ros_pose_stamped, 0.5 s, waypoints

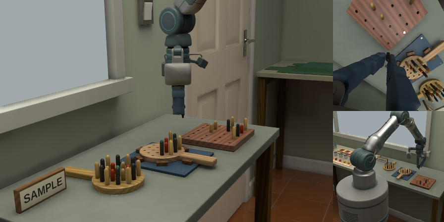R 632 -204 921, 0 0 -100, -35 94 0, 8. Base. Camera 235 839 1200, 37 -90 -25, -93 -38 -2
pose: {position: {x: 0.6316, y: -0.2041, z: 0.9207}, orientation: {x: 0.177, y: -0.984, z: -0.001, w: 0.002}}
gripper: {position: 0.0084}
base: {forward: 0.0000, left: 0.0000, turn_left: 0.000}

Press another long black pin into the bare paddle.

pose: {position: {x: 0.6548, y: -0.1061, z: 0.9109}, orientation: {x: 0.222, y: -0.975, z: -0.004, w: 0.000}}
gripper: {position: 0.0005}
base: {forward: 0.0002, left: 0.0000, turn_left: 0.000}
